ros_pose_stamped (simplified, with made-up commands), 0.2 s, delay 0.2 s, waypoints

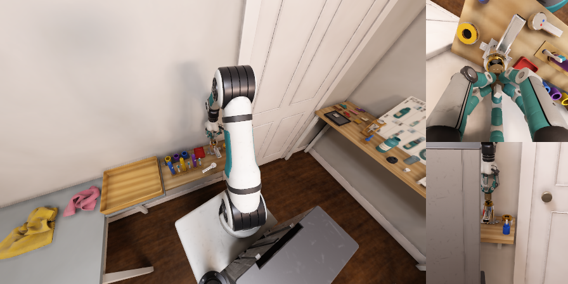R 553 -195 175, 0 0 -100, 58 82 0, 16, tips 0 -16 145, 16 -4 145, 9 14 145, -9 12 145, -14 -5 145. Camera 8 144 900, 53 -33 -78, -53 -85 0
pose: {position: {x: 0.5528, y: -0.1948, z: 0.1748}, orientation: {x: 0.302, y: 0.953, z: -0.001, w: 0.002}}
gripper: {position: 0.0157}
thumb: {thumb_x: 0.0000, thumb_y: -0.0160, thumb_z: 0.1445}
index: {index_x: 0.0163, index_y: -0.0040, index_z: 0.1449}
middle: {middle_x: 0.0089, middle_y: 0.0136, middle_z: 0.1451}
ring: {ring_x: -0.0094, ring_y: 0.0121, ring_z: 0.1446}
little: {little_x: -0.0144, little_y: -0.0046, little_z: 0.1445}

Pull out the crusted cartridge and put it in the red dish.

pose: {position: {x: 0.5652, y: -0.1400, z: 0.2116}, orientation: {x: 0.296, y: 0.955, z: -0.001, w: 0.001}}
gripper: {position: 0.0345}
thumb: {thumb_x: 0.0000, thumb_y: 0.0177, thumb_z: 0.1158}
index: {index_x: -0.0277, index_y: 0.0092, index_z: 0.0990}
middle: {middle_x: -0.0174, middle_y: -0.0237, middle_z: 0.0982}
ring: {ring_x: 0.0171, ring_y: -0.0235, ring_z: 0.0988}
little: {little_x: 0.0274, little_y: 0.0087, little_z: 0.0997}
